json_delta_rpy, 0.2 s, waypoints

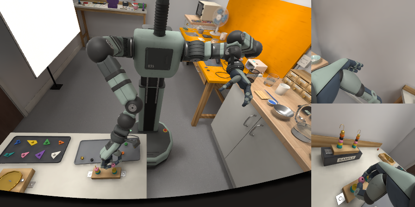R 597 -198 79, 30 16 -94, 44 -90 -1, 6, tips 15 25 90, 15 51 91, 6 37 56, -8 35 50. L 457 261 351, 60 -61 -52, -68 -73 8, 81, tips 13 10 103, 18 -89 104, 3 -89 105, -11 -90 102. Base. Camera 861 -95 682, -72 11 -68, 7 99 9

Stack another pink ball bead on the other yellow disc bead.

{"right": {"position": {"x": 0.2, "y": -0.4, "z": -13.1}, "rotation": {"roll": 0.0, "pitch": -0.1, "yaw": 0.0}, "grip": 0.00, "thumb": {"thumb_x": 0.3, "thumb_y": 3.0, "thumb_z": -1.1}, "index": {"index_x": 1.0, "index_y": -2.4, "index_z": -0.9}, "middle": {"middle_x": 0.0, "middle_y": 0.0, "middle_z": -0.1}}, "left": {"position": {"x": -0.5, "y": 0.0, "z": 0.2}}, "base": {"forward": -0.1, "left": 0.0, "turn_left": 0.0}}
